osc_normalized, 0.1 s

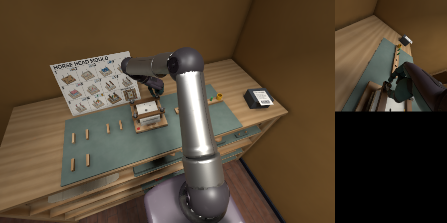R 623 -14 130, 1 0 -100, -16 -99 0, 9, tips 5 28 124, 17 62 125, 7 44 70, -10 41 61, -22 40 56. Base. Camera 17 130 751, 59 -20 -79, -32 -95 0

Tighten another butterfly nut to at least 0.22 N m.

[-0.005, -0.004, 0.001, 0.003, 0.009, 0.283, 1.00, 0.000, 0.000, 0.000, 0.000, 0.000, 0.000, 0.000, 0.000, 0.000, 0.000, 0.000, 0.000, 0.000, 0.000, 0.000, 0.000, 0.000, 0.000]
